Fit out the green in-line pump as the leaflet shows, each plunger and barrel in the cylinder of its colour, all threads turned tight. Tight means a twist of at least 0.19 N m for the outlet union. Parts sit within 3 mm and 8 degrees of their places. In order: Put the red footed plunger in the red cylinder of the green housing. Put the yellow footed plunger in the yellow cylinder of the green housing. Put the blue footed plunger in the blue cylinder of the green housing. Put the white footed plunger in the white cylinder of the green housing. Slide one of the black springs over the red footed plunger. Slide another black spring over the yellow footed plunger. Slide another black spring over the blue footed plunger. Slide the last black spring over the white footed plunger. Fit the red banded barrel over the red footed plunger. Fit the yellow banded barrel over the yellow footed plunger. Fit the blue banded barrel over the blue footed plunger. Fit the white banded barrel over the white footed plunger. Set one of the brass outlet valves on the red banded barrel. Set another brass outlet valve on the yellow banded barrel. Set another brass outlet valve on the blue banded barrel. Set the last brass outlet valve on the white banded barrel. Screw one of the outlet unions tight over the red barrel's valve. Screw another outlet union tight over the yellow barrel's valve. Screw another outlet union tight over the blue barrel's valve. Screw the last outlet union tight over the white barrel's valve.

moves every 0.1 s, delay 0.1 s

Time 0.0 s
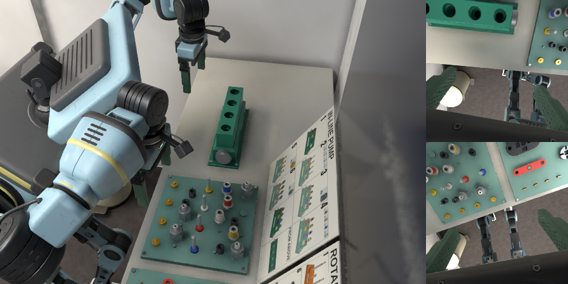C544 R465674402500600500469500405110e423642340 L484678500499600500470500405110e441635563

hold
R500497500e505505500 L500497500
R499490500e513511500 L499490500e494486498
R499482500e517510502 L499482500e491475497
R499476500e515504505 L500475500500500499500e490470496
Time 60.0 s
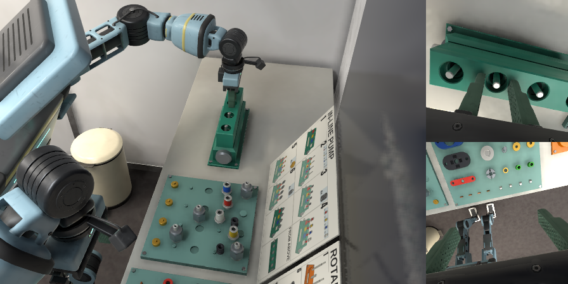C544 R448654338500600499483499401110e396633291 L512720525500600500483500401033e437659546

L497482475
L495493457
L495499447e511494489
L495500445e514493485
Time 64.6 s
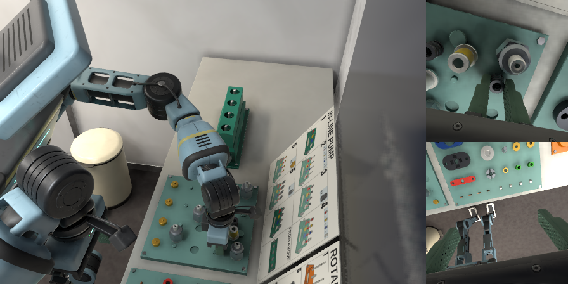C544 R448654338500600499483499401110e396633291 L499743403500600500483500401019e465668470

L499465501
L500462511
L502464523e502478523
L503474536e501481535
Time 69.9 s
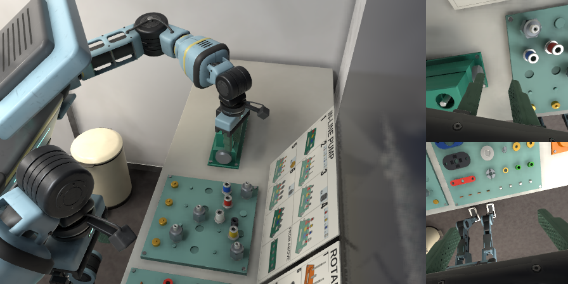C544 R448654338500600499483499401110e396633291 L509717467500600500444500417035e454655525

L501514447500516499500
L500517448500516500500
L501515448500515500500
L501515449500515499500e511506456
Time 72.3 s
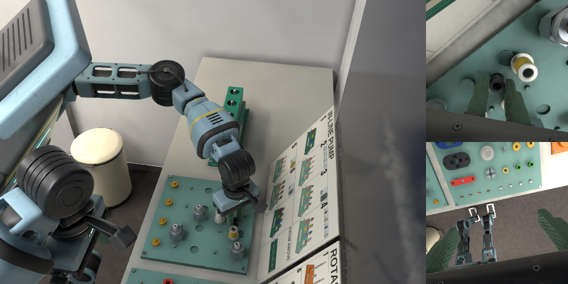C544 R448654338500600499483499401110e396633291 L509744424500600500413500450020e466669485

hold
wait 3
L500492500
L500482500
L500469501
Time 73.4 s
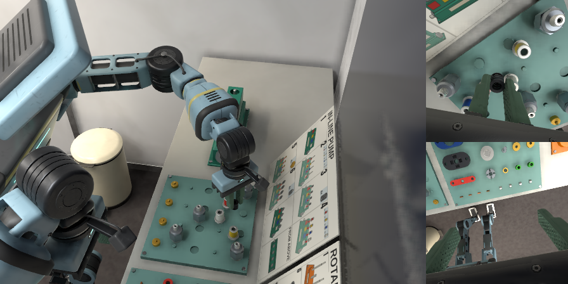C544 R448654338500600499483499401110e396633291 L509727429501600500418500443019e465662491

L498480551500482501500
L497482552500482501500
L497482552500482500500
L497482552500482500500e483489539
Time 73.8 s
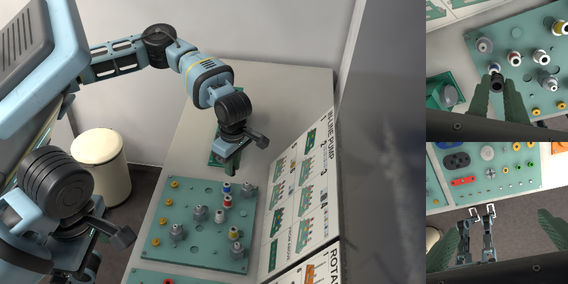C544 R448654338500600499483499401110e396633291 L508718451500600500436500423019e461656510

L497484552500482501500
L497486552500482501500
L497490553500482501500
L498491552500482500500
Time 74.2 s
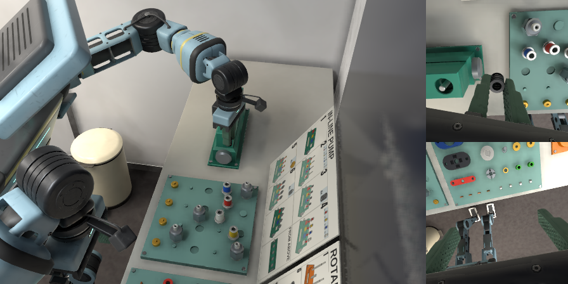C544 R448654338500600499483499401110e396633291 L507711474500600500459500409019e453653527

Re500501500 L498493549500483500500e479498527
L498494539500487500500
L499496527500491500500
L500498514501495500500
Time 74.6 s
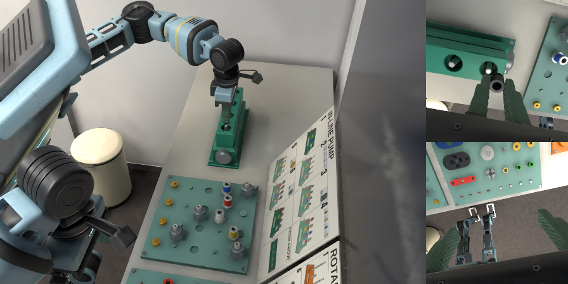C544 R448654338500600499483499401110e396633291 L506708493500600499480499402019e444653539

hold
L500500500
hold
L500501500
L500509500
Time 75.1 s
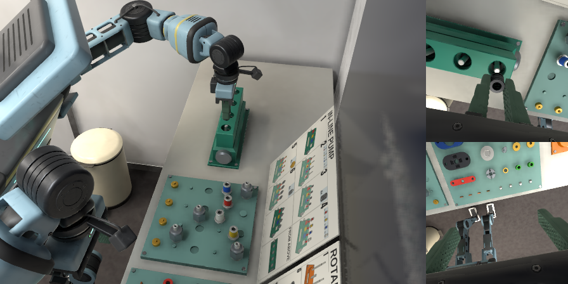C544 R448654338500600499483499401110e396633291 L506708495500600500483500401019e442653540

L501516499
L501517500
L500514500
L499512500
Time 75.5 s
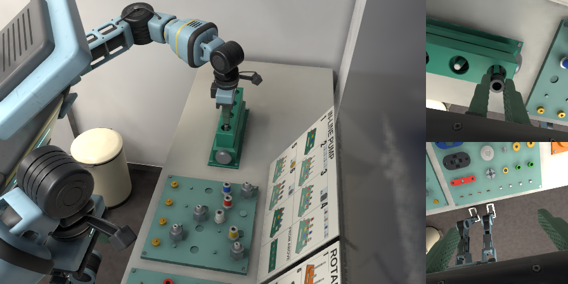C544 R448654338500600499483499401110e396633291 L506713495500600500483500401019e443655540

L500511500
L501512500
L501511500
L500506500
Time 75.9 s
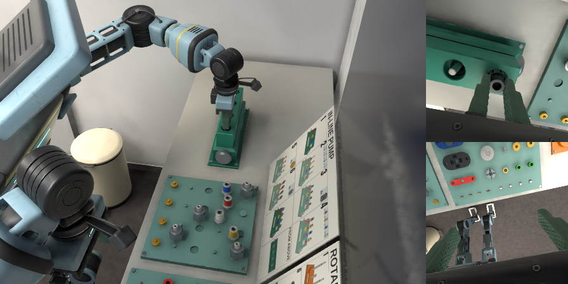C544 R448654338500600499483499401110e396633291 L506719495500600500483500401019e443657540

L500502500500500500514
hold
hold
hold
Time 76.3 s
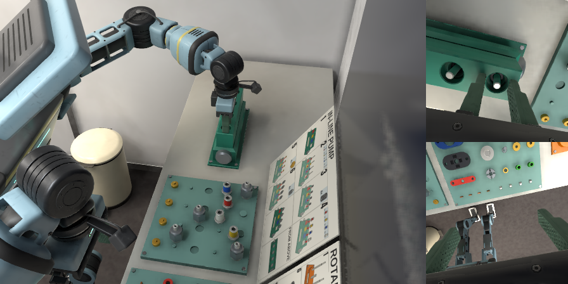C544 R448654338500600499483499401110e396633291 L506720495500600500483500401033e443658540

hold
hold
L499489498
L499480493500500500503e502490497
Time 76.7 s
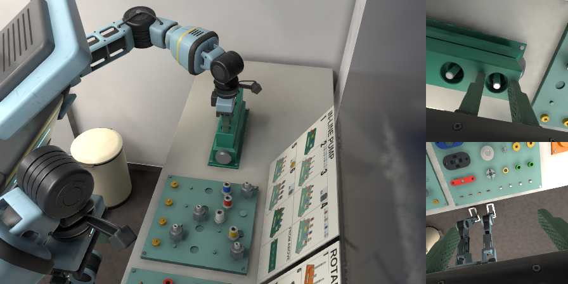C544 R448654338500600499483499401110e396633291 L506720495500600500483500401033e443658540

L500483478e508489489
L499492462e515493481
L500499452e518497476
L500505450e520498472
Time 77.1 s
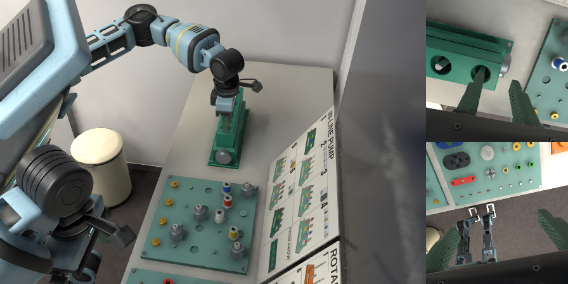C544 R448654338500600499483499401110e396633291 L506714486500600500483500401036e446654536

L499509450e520498469
L499513451
L500517453
L500521454
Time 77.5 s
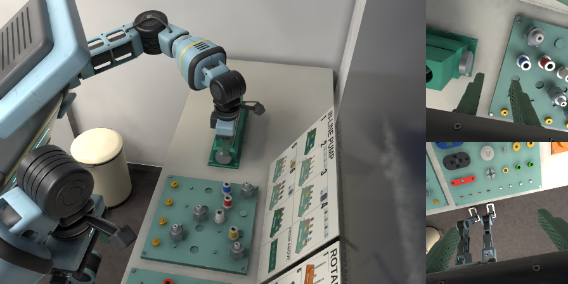C544 R448654338500600499483499401110e396633291 L506717464500600500483500401036e455654523

L500520456
L499519460e512508469
L500516469e509506474
L500511478e506505481
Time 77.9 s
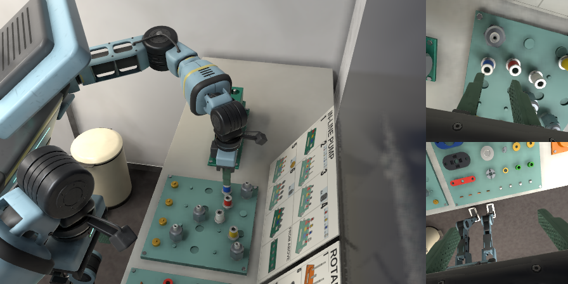C544 R448654338500600499483499401110e396633291 L505726445500600500483500401036e462658509

L500505488e503501489
Le501499496
hold
hold
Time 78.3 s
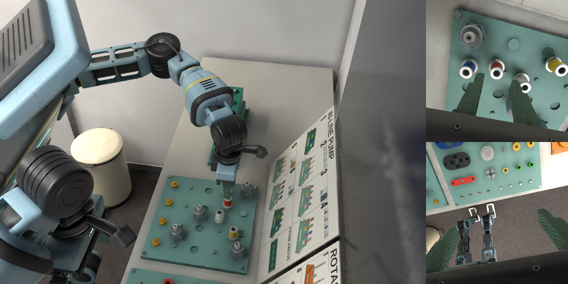C544 R448654338500600499483499401110e396633291 L505729439500600500483500401036e463659503

L500508500
L500517500
L500522500
L501520500
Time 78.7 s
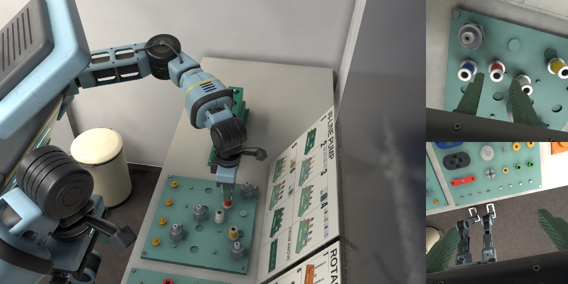C544 R448654338500600499483499401110e396633291 L505733439500600500483500401036e463661503

L500516500
L500511500
L500506500
hold
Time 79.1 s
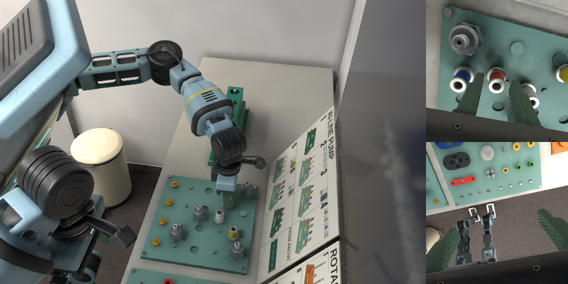C544 R448654338500600499483499401110e396633291 L505740439500600500483500401036e464665502

hold
L500500500500500500464
hold
hold
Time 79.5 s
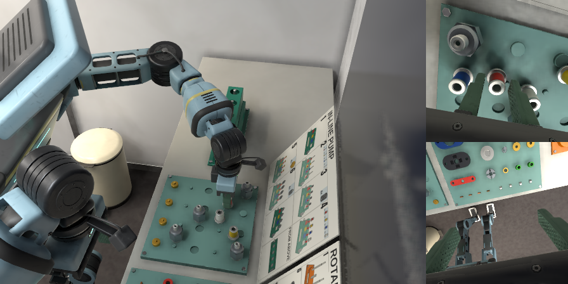C544 R448654338500600499483499401110e396633291 L505741439500600500483500401026e464665502

hold
hold
hold
L500492500
L500483500
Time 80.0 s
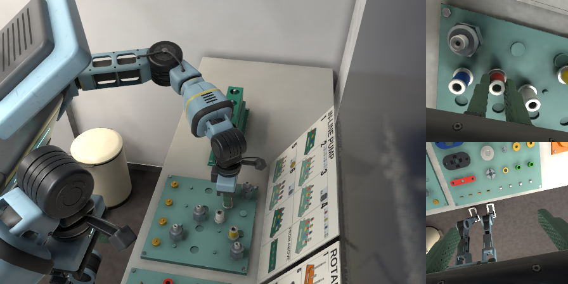C544 R448654338500600499483499401110e396633291 L505740439500600500483500401021e464665502

L500470500
L499461502e498478504
L500457511
L501459523
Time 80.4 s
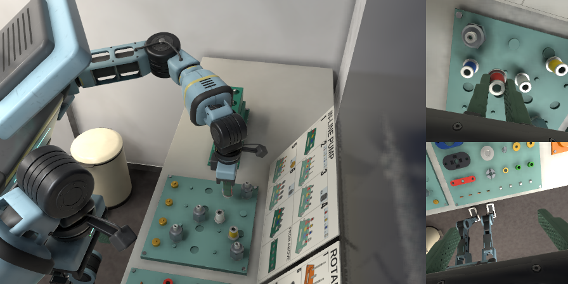C544 R448654338500600499483499401110e396633291 L505727440500600500483500401021e463659504

L503467536
L504474545
L504480550e484491535
L504482550e483493533
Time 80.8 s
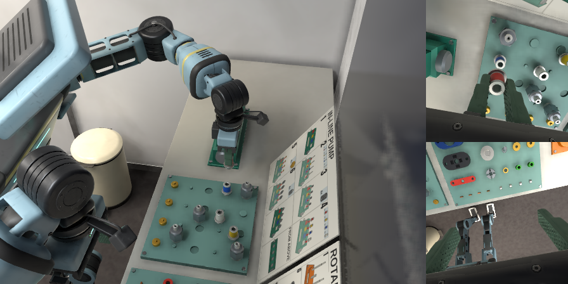C544 R448654338500600499483499401110e396633291 L506714454500600500483500401021e459653515

L505486552e483497530
L505490553500500500500e482500530
L505493554e482502528
L505495553e482502525
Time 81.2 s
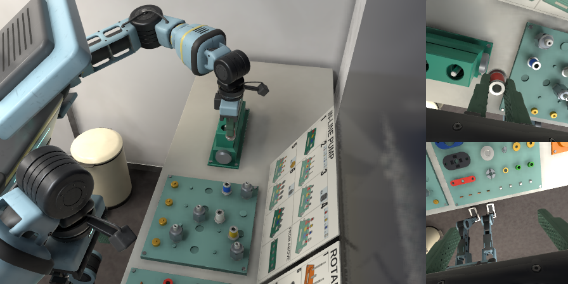C544 R448654338500600499483499401110e396633291 L509708479500600500483500401021e451651529

L505497553e483502522
L505497554e484503520
L505497554e486504517
L505498553e486503515
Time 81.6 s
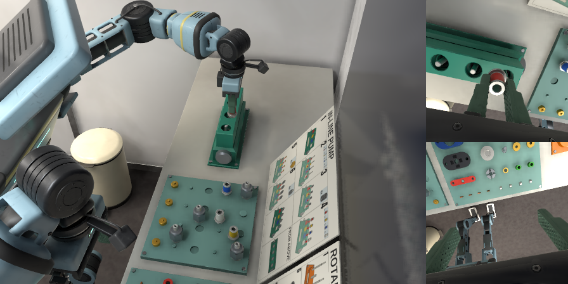C544 R448654338500600499483499401110e396633291 L511706503500600500483500401021e443652539

L505499553e487504513
L505497553e490503510
L505498552e492502507
L505498548e496501504
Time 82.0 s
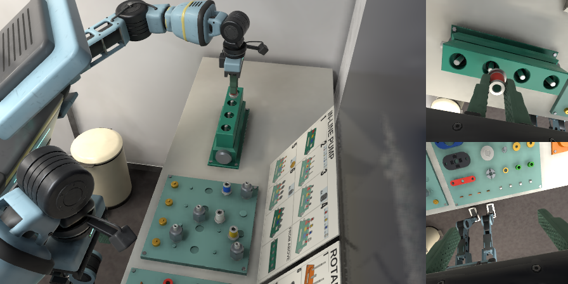C544 R448654338500600499483499401110e396633291 L513705526500600500483500401021e438654545

L503499538e498501502
L502499527e498501501
L501498514
hold
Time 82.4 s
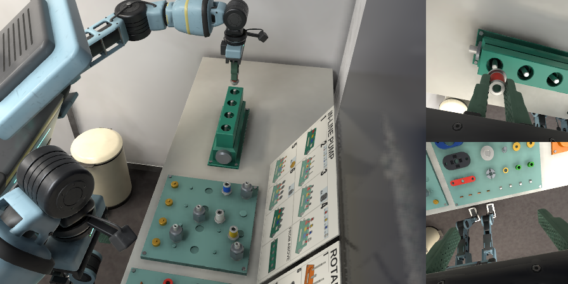C544 R448654338500600499483499401110e396633291 L514705541500600500483500401021e437654546

hold
hold
L501510499
L502520499
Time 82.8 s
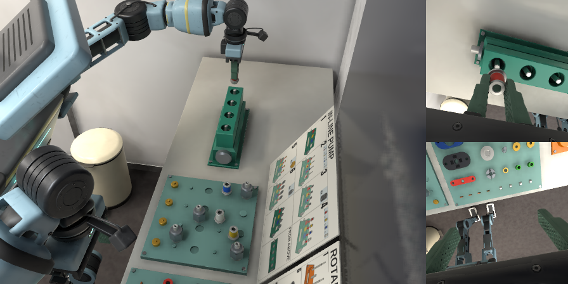C544 R448654338500600499483499401110e396633291 L514705541500600500483500401021e437654546

L501520500
L501514500
L500514500
L500516500
